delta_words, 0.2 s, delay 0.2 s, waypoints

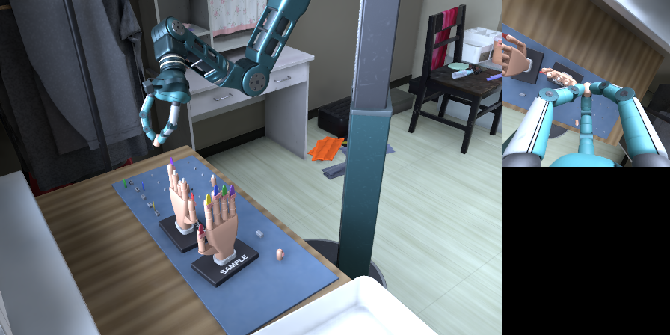R -240 498 949, -32 91 -26, -57 3 82, 10, tips 0 -11 152, 13 7 152, -12 7 152. Base. Camera 783, -2 53 85, 100 4 0

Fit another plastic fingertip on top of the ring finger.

R right 25 near 19 tipaway 10 cw 16 tipright 19 open 1t500521487i474485481m526485481 B500500500
